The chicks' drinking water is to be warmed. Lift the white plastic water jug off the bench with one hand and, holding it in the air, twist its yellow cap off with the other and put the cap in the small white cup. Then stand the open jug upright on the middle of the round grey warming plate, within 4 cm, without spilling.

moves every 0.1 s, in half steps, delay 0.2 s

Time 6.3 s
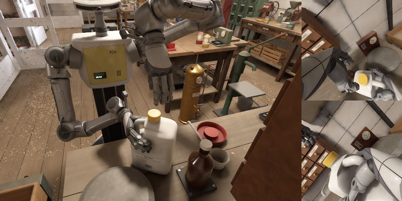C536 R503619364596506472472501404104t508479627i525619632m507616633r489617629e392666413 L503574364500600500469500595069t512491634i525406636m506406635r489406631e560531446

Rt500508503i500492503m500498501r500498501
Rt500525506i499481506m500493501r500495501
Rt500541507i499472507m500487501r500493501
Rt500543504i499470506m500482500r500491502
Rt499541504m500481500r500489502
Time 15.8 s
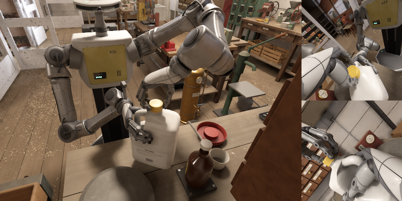C536 R503606363596505472472502404104t508487631i524620631m506615635r488615631e398662407 L504584363500600502600500499038t514478634i527425635m506422635r489430631e552524442

Rt493534501 L498494499496428499500t505458484e518482548
Rt493534501 L498492499496440499500t505458484e513488535
Rt493534501 L496494499496452499500t505458484e508492523
Rt493534501 L496494499499466498500t505458485
Rt493534501 L496494501499478498500t505458484
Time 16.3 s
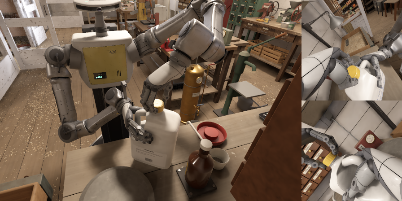C536 R503606363596505472472502404104t508487631i525619631m506615635r488615631e398662407 L504584362499600501579500561038t514478634i527426635m506422635r489430631e557519455

Rt493534501 L496490501497488497500t505458484i495524492
Rt493535501 L496482501t505458484
Rt493535501m502475501 L496480501t505458485
Rt493535501 Lt505457485i497524492
Rt493535501 L496492501498502499500t505457484
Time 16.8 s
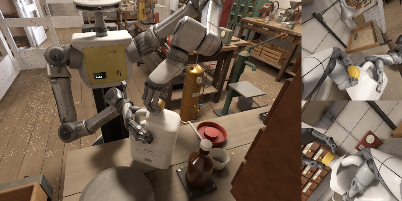C536 R503606363596505472472501404104t508487631i525619631m506615635r488615631e398662407 L504582362500600501569500573038t514479634i525426635m506423635r489430631e556516457

Rt493535501 Lt505457484
Rt493535501 Lt505457484
Rt493535501 L498484501t505457484
Rt493535501 L500464500497504497500t505457484
Rt493535501 L520454501t504457485
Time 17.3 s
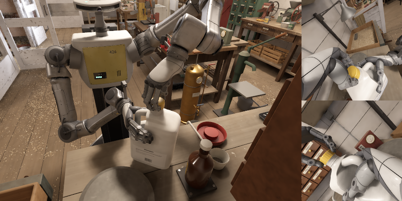C536 R503606363596505472472501404104t508486631i525619631m506615635r488615631e398662407 L504581362499600501569500573038t514479634i525426635m506423635r489430631e556516457

Rt493535501 L551458501t504461487i497522493
R496492499498504499500t493535501 L581474501498502499500t502468491i497517495m501516495e534534511
R493484494498510499500t493535501 L595494501t502470492m501515495e544548508
R487474488498518499500t493535501 L602510498t503465489i498519494m501516494
R480464482500526500500t493535501 L600514498t503466490i498518495
